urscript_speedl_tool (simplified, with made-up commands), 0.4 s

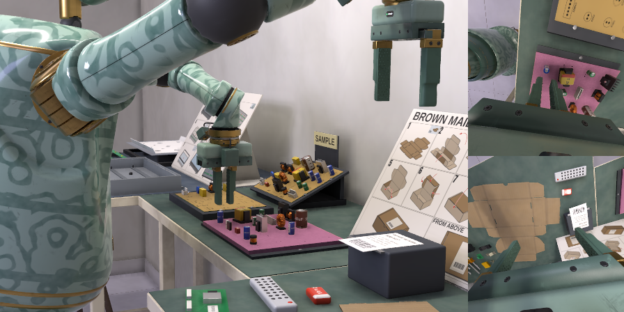R 228 51 938, 0 100 0, -28 0 96, 110. L -21 303 1470, -1 100 1, 93 0 36, 16. Base. Camera 374, 0 14 99, 100 0 0

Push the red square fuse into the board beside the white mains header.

right: speedl(in_tool([0.000, 0.000, 0.000, 0.00, 0.00, 0.00]), a=5)
right: rq_move(0)
left: speedl(in_tool([-0.171, -0.004, 0.057, -0.01, -0.01, 0.02]), a=5)
left: rq_move(218)
set_base([0.000, 0.000, 0.000])
